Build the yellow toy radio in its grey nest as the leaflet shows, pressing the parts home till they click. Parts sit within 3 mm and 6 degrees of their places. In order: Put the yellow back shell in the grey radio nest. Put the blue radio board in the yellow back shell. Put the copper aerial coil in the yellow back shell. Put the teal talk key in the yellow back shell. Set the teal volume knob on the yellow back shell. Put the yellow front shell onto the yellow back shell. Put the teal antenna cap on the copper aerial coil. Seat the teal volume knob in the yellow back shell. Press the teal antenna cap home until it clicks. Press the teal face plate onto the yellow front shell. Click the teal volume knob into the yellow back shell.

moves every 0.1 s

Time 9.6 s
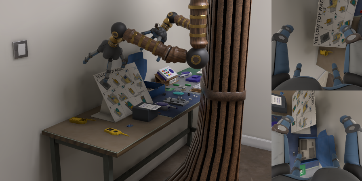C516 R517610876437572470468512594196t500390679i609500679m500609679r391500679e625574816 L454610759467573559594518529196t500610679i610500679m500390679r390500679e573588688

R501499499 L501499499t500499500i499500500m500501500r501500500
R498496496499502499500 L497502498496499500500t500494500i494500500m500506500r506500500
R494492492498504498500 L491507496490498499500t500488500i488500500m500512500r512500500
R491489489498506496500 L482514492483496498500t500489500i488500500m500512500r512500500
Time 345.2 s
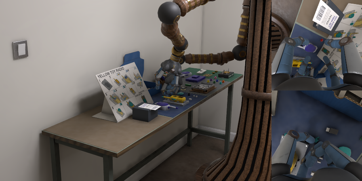C516 R556693867478597506582515556018t500478663i474500610m500515663r517500642e675616870 L540653791466594509428480433080t500550679i550500679m500450679r450500679e540535699

Rm500497500
Rm500497500
Rm500497500
Rm500497500
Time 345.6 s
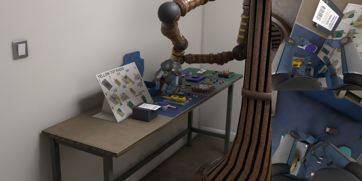C516 R556693867478597506582515556014t500478663i474500610m500511663r517500642e675616870 L540653791466594509428480433080t500550679i550500679m500450679r450500679e540535699

Rm500497500
Rm500497500
Rm500497500
Rm500497500
Rm500497500
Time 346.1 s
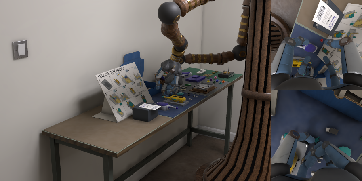C516 R556693867478597506582515556010t500478663i474500610m500508664r517500642e675616870 L540653791466594509428480433080t500550679i550500679m500450679r450500679e540535699

Rm500497500
Rm500497500
Rm500497500
Rm500497500
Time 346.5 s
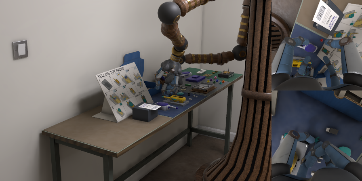C516 R556693867478597506582515556008t500478663i474500610m500505664r517500642e675616870 L540653791466594509428480433080t500550679i550500679m500450679r450500679e540535699

Rm500497500
Rm500497500
Rm501497500
Rm501497500
Rm501497499
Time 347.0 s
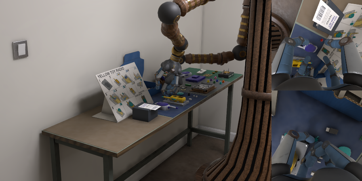C516 R556693867478597506582515556006t500476664i474500610m500502665r517500642e675616870 L540653791466594509428480433080t500550679i550500679m500450679r450500679e540535699

Rm500497499
hold
hold
hold
hold
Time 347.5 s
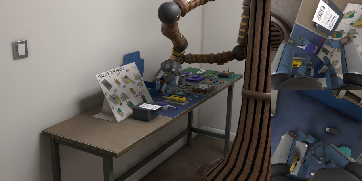C516 R556693867478597506582515556006t500476664i474500610m500501665r517500642e675616870 L540653791466594509428480433080t500550679i550500679m500450679r450500679e540535699

hold
hold
hold
hold
R501499500
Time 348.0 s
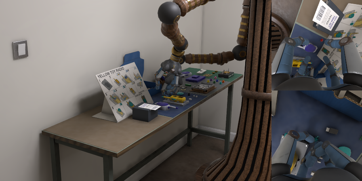C516 R556693867478597506582515556006t500475664i474500610m500501665r517500642e675616870 L540653791466594509428480433080t500550679i550500679m500450679r450500679e540535699

hold
R501499501
hold
R501498500
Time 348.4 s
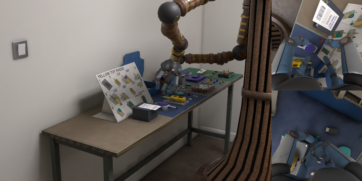C516 R556693867478597506582515556007t500476664i474500610m500502666r517500642e675616870 L540653791466594509428480433080t500550679i550500679m500450679r450500679e540535699

R501498500
Rm500497499
Rm499497499
R501498500m499497499
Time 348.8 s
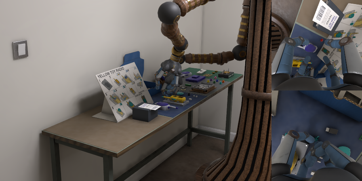C516 R556693867478597506582515556005t500476664i474500610m500501666r517500642e675616870 L540653791466594509428480433080t500550679i550500679m500450679r450500679e540535699

R501497500m499497499
R501497500m499497499
R501497501m500497499
R501496501
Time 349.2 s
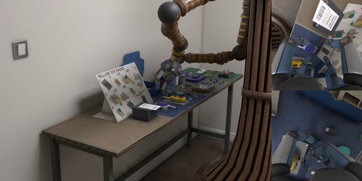C516 R555692867478597506582515556004t500477663i474500610m499500667r517500642e675616870 L540653791466594509428480433080t500550679i550500679m500450679r450500679e540535699

R501496500
R501496500
R501497500m501496498
R501497500
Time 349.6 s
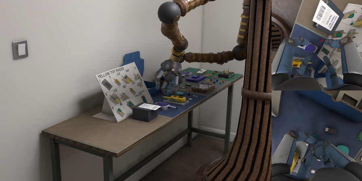C516 R555690867478597506582515556000t500478663i474500610m500498666r517500642e675616870 L540653791466594509428480433080t500550679i550500679m500450679r450500679e540535699

Rm500496498
Rm500496498
Rm500495497
hold
R501499501500499500500
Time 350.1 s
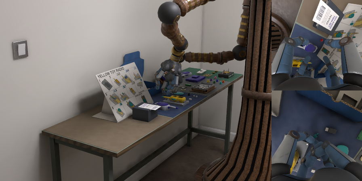C516 R555690867478597506582515556000t500477663i474500610m500495665r517500642e675616870 L540653791466594509428480433080t500550679i550500679m500450679r450500679e540535699

R501499500499494498500
R501499500498488496500
R500499500498482494500
R500500500497478492500
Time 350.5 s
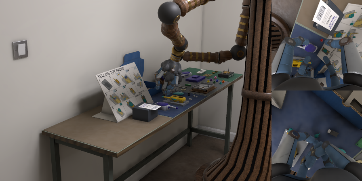C516 R555690867484599499569511572000t500477663i474500610m500495665r517500642e672616870 L540653791466594509428480433080t500550679i550500679m500450679r450500679e540535699

R499499500497477492500
R500499500497479493500
R500501500498485495500
R501503500499491496500
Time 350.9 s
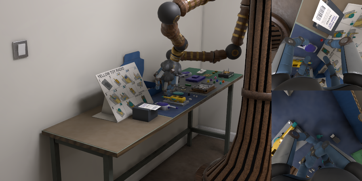C516 R555691867495600493548509587000t500477663i474500610m500495665r517500642e664615871 L540653791466594509428480433080t500550679i550500679m500450679r450500679e540535699

R501504500
R501505500
R501505500
R500504500
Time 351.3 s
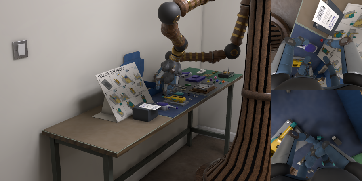C516 R555693867497600493547508588000t500477663i474500610m500495665r517500642e662614871 L540653791466594509428480433080t500550679i550500679m500450679r450500679e540535699

R498502500
R497500500
R497499501
R497499501
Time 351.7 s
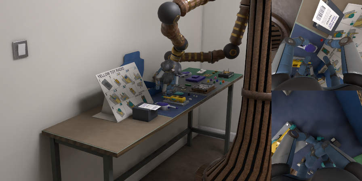C516 R553693867496600493547508588000t500477663i474500610m500495665r517500642e660614871 L540653791466594509428480433080t500550679i550500679m500450679r450500679e540535699

R497499500
R498499500
R497499500
R497499501
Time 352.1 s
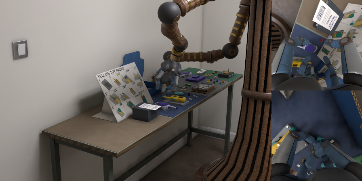C516 R552693867496600493547508588000t500477663i474500610m500495665r517500642e659613871 L540653791466594509428480433080t500550679i550500679m500450679r450500679e540535699

hold
hold
hold
R500500500
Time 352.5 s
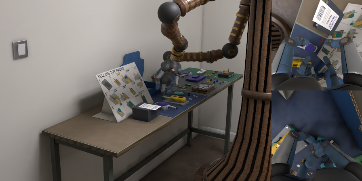C516 R551693867496600493547508588000t500477663i474500610m500495665r517500642e658613871 L540653791466594509428480433080t500550679i550500679m500450679r450500679e540535699

R498500499
R498499499
R498499500
R499500500
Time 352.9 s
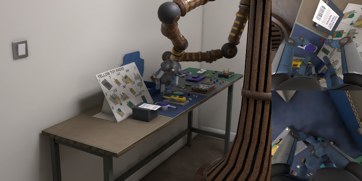C516 R550694866496600493547508588000t500477663i474500610m500495665r517500642e657613871 L540653791466594509428480433080t500550679i550500679m500450679r450500679e540535699

R499500500
R500499500
hold
R501499500
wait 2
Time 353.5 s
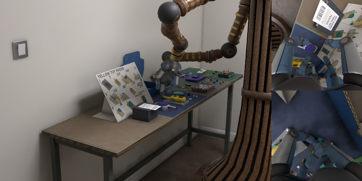C516 R549694866496600493547508588000t500477663i474500610m500495665r517500642e656613871 L540653791466594509428480433080t500550679i550500679m500450679r450500679e540535699

R500499500
R499499500
R499499500e495499496
R499500500
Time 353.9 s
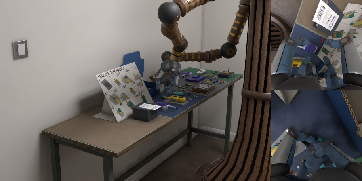C516 R549694866496600493547508588000t500477663i474500610m500495665r517500642e655612871 L540653791466594509428480433080t500550679i550500679m500450679r450500679e540535699

hold
hold
hold
R502494500r509500484
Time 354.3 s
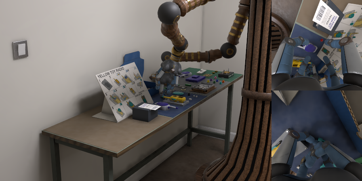C516 R548694866496600493547508588000t500477663i474500610m500495665r517500642e655612870 L540653791466594509428480433080t500550679i550500679m500450679r450500679e540535699

R503488500
R503482500500497500500r509500484
R501478500501493500500r509500484
R500480500502484500500
